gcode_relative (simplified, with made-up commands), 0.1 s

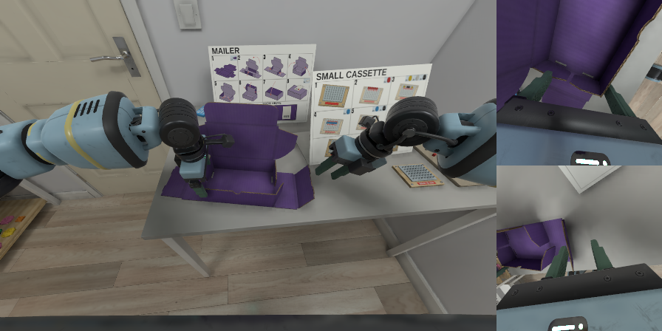R 513 -226 87, 19 32 -93, -3 -94 -33, 44. L 517 126 64, 16 -1 -99, -99 -4 -16, 98. Base. Camera 215 -1 450, 67 0 -74, 0 -100 0

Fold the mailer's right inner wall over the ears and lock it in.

T1 G91 G1 X2.1 Y2.4 Z-14.9 A1.2 B1.4 C0.2 S43.6
T2 G91 G1 X0.0 Y0.0 Z0.0 A0.0 B0.0 C0.0 S97.5
